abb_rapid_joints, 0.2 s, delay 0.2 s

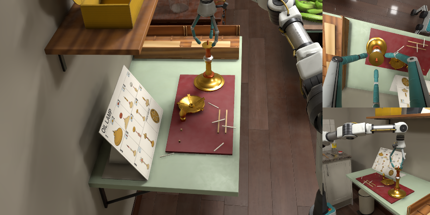R joints -27 108 15 39 -68 92 68, 404 -795 1071, 0 0 -100, 38 93 0, 62, tips 0 -37 199, 33 19 199, -32 19 199. Torso joints 357. Base. Camera 384 891 2134, 12 -75 -65, -99 -8 -10
MoveAbsJ [-27.4,108.1,14.6,38.8,-68.1,92.0,68.4], vmax, fine, tool0;
g_MoveTo 62.3;
Set_thumb [0.0,-37.5,198.8];
Set_index [32.7,18.8,199.3];
Set_middle [-32.5,18.5,199.1];
Set_torso [357.4];
Set_base [0.0,0.0,0.0];

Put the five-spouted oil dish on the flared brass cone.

MoveAbsJ [-27.1,109.4,14.4,37.3,-67.5,93.5,67.7], vmax, fine, tool0;
g_MoveTo 62.6;
Set_thumb [0.0,-37.7,198.9];
Set_index [32.9,18.8,199.3];
Set_middle [-32.9,18.6,199.2];
Set_base [0.0,0.1,0.0];
